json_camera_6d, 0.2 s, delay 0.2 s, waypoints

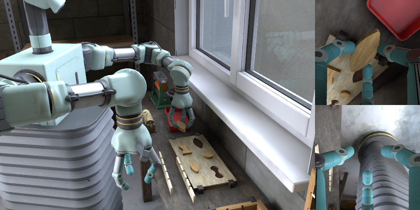R -58 181 771, 4 92 40, -99 -1 11, 49, tips 0 -33 147, 28 16 147, -28 16 147. L 109 82 1355, 5 92 40, 24 -40 89, 39, tips 0 25 146, 26 -15 146, -24 -14 146. Base. Camera 1472, -4 -92 -40
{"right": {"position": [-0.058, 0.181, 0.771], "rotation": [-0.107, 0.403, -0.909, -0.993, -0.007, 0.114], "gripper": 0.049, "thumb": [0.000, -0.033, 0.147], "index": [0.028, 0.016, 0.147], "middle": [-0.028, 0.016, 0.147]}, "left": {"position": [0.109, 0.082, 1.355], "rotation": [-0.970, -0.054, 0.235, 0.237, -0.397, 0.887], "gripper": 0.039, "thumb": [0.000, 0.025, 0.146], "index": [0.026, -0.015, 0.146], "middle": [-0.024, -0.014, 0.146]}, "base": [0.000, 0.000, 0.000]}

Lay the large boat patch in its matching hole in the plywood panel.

{"right": {"position": [-0.058, 0.181, 0.771], "rotation": [-0.108, 0.404, -0.908, -0.993, -0.007, 0.115], "gripper": 0.049, "thumb": [0.000, -0.032, 0.147], "index": [0.028, 0.016, 0.147], "middle": [-0.028, 0.016, 0.147]}, "left": {"position": [0.159, 0.121, 1.291], "rotation": [-0.961, -0.071, 0.269, 0.275, -0.395, 0.877], "gripper": 0.025, "thumb": [0.000, 0.019, 0.144], "index": [0.015, -0.009, 0.142], "middle": [-0.015, -0.010, 0.143]}, "base": [0.001, 0.000, 0.000]}
